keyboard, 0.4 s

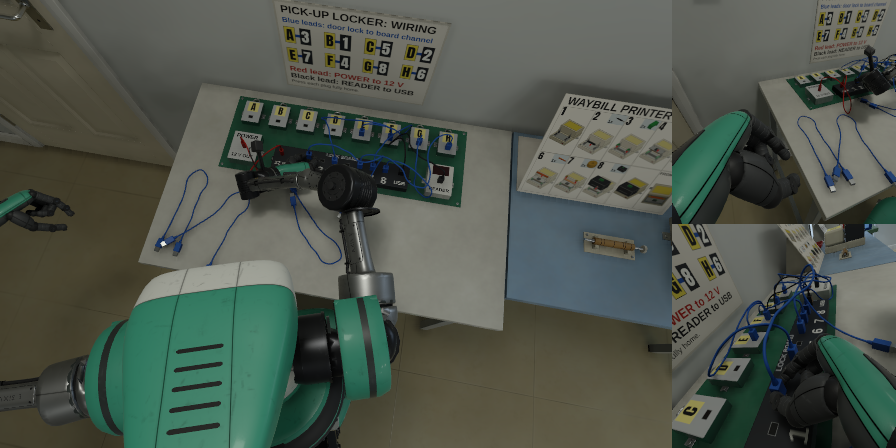R -82 1004 547, 22 59 77, 97 -7 -23, 1, tips 16 37 123, 15 61 125, 7 45 63, -10 43 56, -22 42 51. L -633 846 297, 60 79 -11, -25 6 -97, 9, tips 15 -29 124, 15 -64 126, 7 -43 74, -10 -40 66, -21 -39 59. Base. Camera 1061, 0 95 32, 100 0 0

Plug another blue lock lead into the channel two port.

R> a3 f9 w1 x1 index 0 -1 0
